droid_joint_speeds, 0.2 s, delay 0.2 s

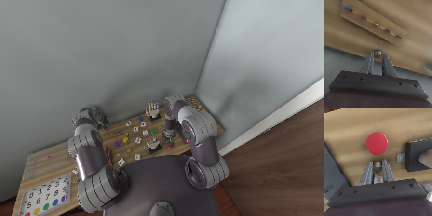R joints -15 45 52 84 21 -1 -21, 346 -114 21, 0 -1 -100, -26 97 -1, 25. L joints 25 80 14 45 -1 42 0, 532 409 37, -1 1 -100, -42 91 1, 27. Torso joints 813. Base. Camera 17 -10 902, 60 -9 -79, -15 -99 0

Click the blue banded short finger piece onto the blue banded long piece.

[0.01, 0.00, -0.01, 0.01, 0.00, 0.00, 0.00, 1.00, 0.00, 0.04, -0.01, -0.03, 0.00, 0.00, 0.00, 0.72, 0.000, 0.000, 0.000, 0.00]
